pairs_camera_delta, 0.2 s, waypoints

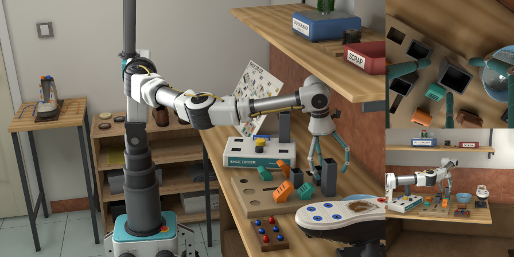R 446 137 1626, 22 89 40, 14 37 -92, 81, tips 0 -46 200, 41 23 200, -41 23 200. Base. Camera 888, -5 -92 -38

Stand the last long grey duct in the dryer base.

position x=+5 y=+19 z=+6 rotation rx=-0.2 ry=+0.7 rz=+0.0 grip=-18 thumb thumb_x=+0 thumb_y=+8 thumb_z=+0 index index_x=-8 index_y=-4 index_z=+0 middle middle_x=+8 middle_y=-4 middle_z=+0 | base forward=+0 left=+0 turn_left=+0.0
